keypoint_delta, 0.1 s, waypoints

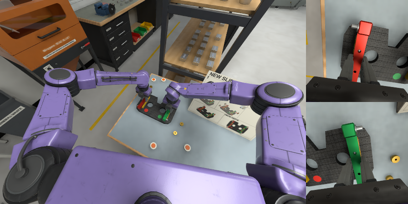R 110 618 323, 0 100 0, 88 -1 -47, 21. L -59 618 411, 0 100 0, 89 0 -46, 21. Base. Head 9 58. Camera 677, 0 85 53, 100 0 0

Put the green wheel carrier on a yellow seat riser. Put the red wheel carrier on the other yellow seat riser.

R501517499516500492481500511 L500517500481500509518500490 B500500501 E499499
